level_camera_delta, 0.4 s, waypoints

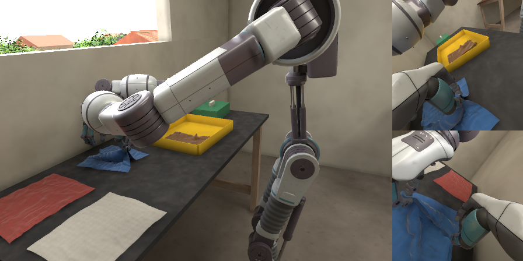R -486 477 1201, 0 100 0, -46 0 -89, 36, tips 21 30 153, 30 86 155, 6 87 154. L -330 485 1121, 0 100 1, -51 1 -86, 0, tips 23 -45 151, 29 -65 153, 7 -58 153. Base. Camera 565, -1 35 94, 100 3 0

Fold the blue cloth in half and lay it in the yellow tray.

R502504494500499500506t500498500i500503500m500503500 L500506500500500499500t500486495i500510496m500505497 B500500500
